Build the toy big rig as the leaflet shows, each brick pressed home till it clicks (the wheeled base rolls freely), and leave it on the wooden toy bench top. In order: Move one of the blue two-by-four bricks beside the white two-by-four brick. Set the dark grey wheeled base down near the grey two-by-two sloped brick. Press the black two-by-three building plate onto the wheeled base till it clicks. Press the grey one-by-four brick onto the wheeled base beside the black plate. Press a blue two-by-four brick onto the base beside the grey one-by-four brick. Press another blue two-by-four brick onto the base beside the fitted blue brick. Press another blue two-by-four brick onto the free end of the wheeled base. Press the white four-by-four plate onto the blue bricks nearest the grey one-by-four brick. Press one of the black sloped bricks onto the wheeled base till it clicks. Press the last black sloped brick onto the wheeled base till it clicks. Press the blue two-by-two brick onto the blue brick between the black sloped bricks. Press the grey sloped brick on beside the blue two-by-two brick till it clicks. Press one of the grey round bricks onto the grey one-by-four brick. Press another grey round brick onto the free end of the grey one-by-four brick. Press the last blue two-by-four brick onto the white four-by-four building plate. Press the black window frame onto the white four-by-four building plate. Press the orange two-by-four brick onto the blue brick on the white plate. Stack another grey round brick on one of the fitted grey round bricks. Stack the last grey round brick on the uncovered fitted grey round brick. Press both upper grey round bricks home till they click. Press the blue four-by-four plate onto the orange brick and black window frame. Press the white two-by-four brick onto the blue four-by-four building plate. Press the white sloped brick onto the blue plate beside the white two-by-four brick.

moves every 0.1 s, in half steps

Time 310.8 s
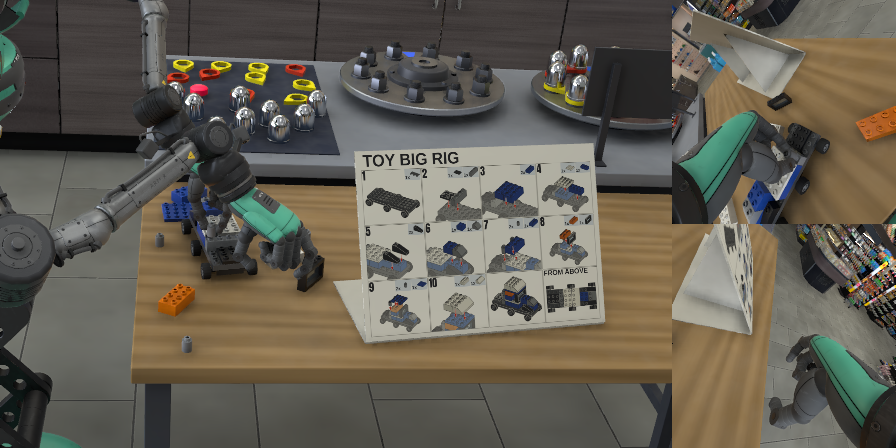C527 R491705612500600500598500478039t515510615i515584616m506543574r490541566l479539559e412674554 L463719675500600506402498519004t515466624i516441626m507455563r490457556l478458551e418633751

L498510501
L498504501
hold
L500500500
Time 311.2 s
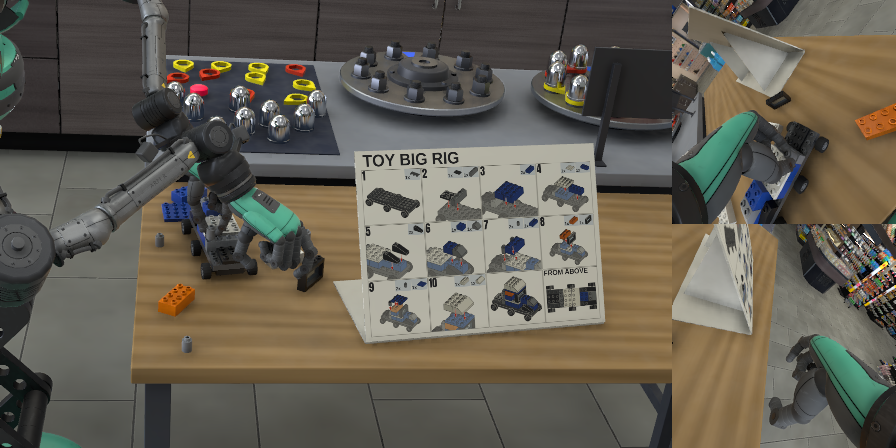C527 R491704612500600500598500478039t515510615i515584616m506543574r490541566l479539559e412674554 L463720675500600506402498519004t515466624i516441626m507455563r490457556l478458551e418634751

Lt502490497
hold
hold
L500502500
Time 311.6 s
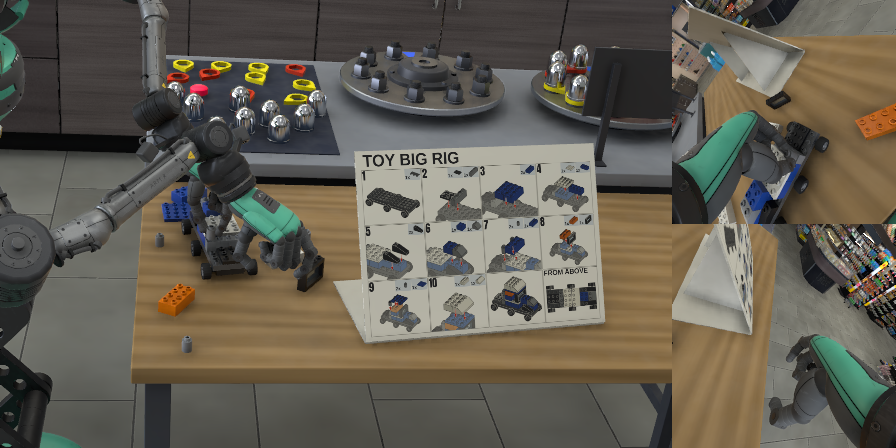C527 R491705612500600500598500478039t515510615i515584616m506543574r490541566l479539559e412674554 L463720675500600506402498519004t516466624i516441626m507455563r490457556l478458551e418634751

hold
hold
hold
L500498500
L501496502499500498500
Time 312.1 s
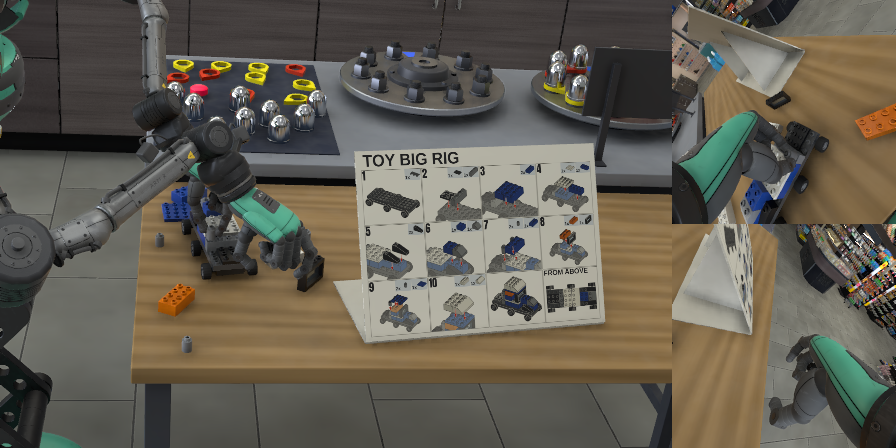C527 R491705612500600500598500478039t515510615i515584616m506543574r490541566l479539559e412674554 L463720675500600506402498519004t516466624i516441626m507455563r490457556l478458551e418634751

hold
L499498503
L499500503
L499502503
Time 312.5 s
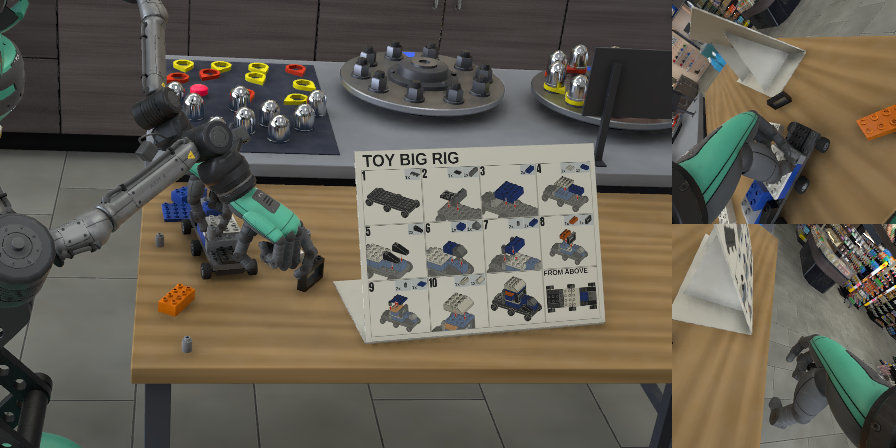C527 R491704612500600500598500478039t515510615i515584616m506543574r490541566l479539559e412674554 L463720675500600506402499519004t516467624i516441626m507455563r490457556l478458551e417634751

hold
L500506500
hold
hold
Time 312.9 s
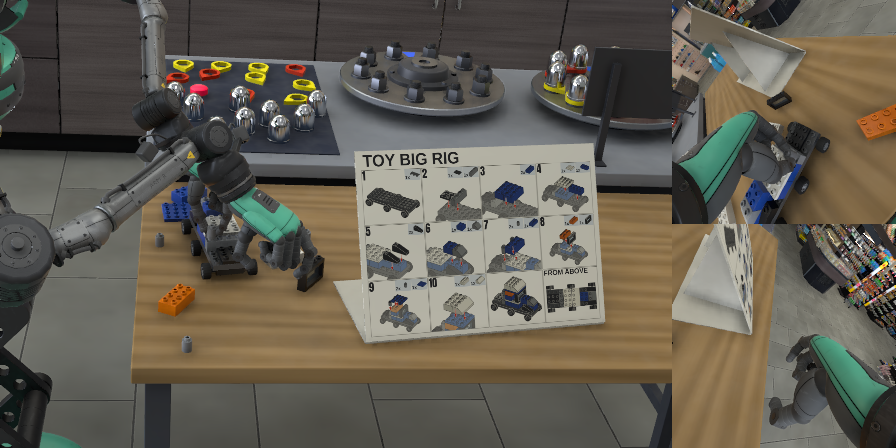C527 R490704612500600500598500478039t515510615i515584616m506543574r490541566l479539559e412674554 L463720675501600506402499519004t516466624i516441626m507455563r490457556l478458551e417634751

hold
L498506501
L496506501
L496510501
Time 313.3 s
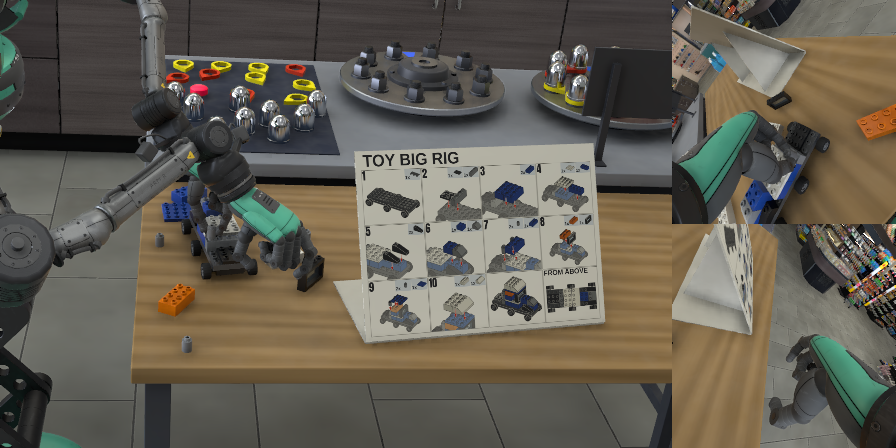C527 R490704612500600500598500478039t515510615i515584616m506543574r490541566l479539559e412674554 L463720675501600506402500519003t516466624i516441626m507455563r490457556l478458551e417634751

L496514501
hold
hold
L498504501
